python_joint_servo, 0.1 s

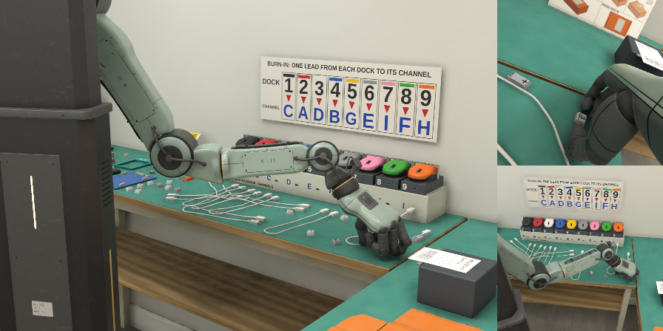R joints 85 25 72 -16 -60 48, 124 -688 -2, 20 -14 -97, -56 -83 0, 16, tips 22 32 128, 23 81 131, 8 53 90, -14 49 79. Torso joints 635. Base. Camera -1298 -672 552, 95 20 -24, 21 -98 0
arm.servo_j([1.475, 0.428, 1.253, -0.277, -1.048, 0.836])
arm.gripper.move(0.016)
arm.move_thumb(0.022, 0.032, 0.128)
arm.move_index(0.023, 0.081, 0.131)
arm.move_middle(0.008, 0.053, 0.090)
arm.move_ring(-0.014, 0.049, 0.079)
torso.move(0.635)
base.move(0.000, 0.000, 0.000)

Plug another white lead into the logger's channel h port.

arm.servo_j([1.474, 0.428, 1.253, -0.277, -1.051, 0.839])
arm.move_thumb(0.022, 0.032, 0.129)
arm.move_index(0.023, 0.080, 0.131)
arm.move_middle(0.008, 0.053, 0.089)
